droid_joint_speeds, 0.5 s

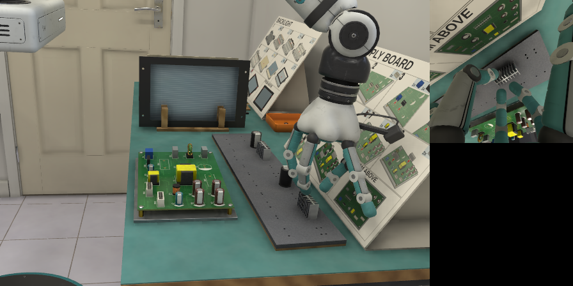R joints 28 64 63 -3 57 151, 656 -316 63, -9 0 -100, -99 -5 9, 26, tips 0 -21 147, 112 -36 130, 13 17 147, -12 17 147, -113 -37 129. Torso joints 746. Base. Camera 366 -926 376, 17 92 -36, 99 -16 7

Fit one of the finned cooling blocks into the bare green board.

[0.03, 0.03, 0.01, 0.00, -0.05, -0.03, 0.83, 0.000, 0.000, 0.000, 0.000, 0.000, 0.000, 0.000, 0.000, 0.000, 0.000, 0.000, 0.000, 0.001, 0.000, 0.003, 0.000, 0.000, 0.000, 0.000]
